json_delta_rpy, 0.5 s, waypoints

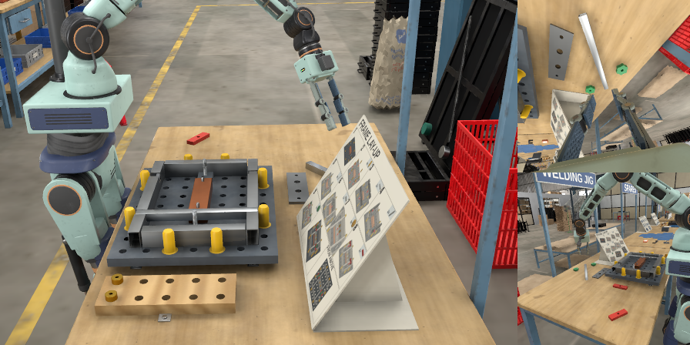R 676 -32 997, 33 -45 -83, 79 61 -1, 40. Base. Camera 465 -1492 1523, 0 91 -42, 100 -1 -2

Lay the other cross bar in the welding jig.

{"arm": {"position": {"x": 49.5, "y": -60.4, "z": -70.0}, "rotation": {"roll": 16.8, "pitch": 11.9, "yaw": 1.7}}, "base": {"forward": 0.4, "left": 0.8, "turn_left": 0.0}}
